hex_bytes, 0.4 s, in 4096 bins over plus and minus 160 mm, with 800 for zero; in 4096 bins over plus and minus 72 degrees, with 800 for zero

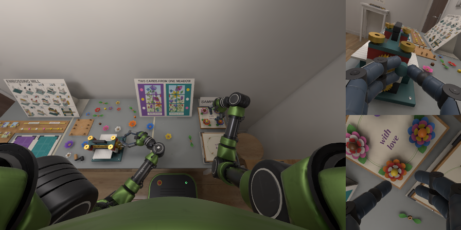R 284 669 424, 0 100 0, 65 0 -76, 31, tips 0 -25 145, 12 24 147, -12 23 146. L -307 688 260, -100 10 0, -2 -20 98, 7, tips 0 13 145, 12 -12 147, -12 -12 146. Base. Head 0 57. Camera 801, 0 84 54, 100 0 0

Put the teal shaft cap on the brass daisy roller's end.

8027FC802800800800C088008008008008008008008008007507678037F683A814FFF800800800800800800800800800800800800800800
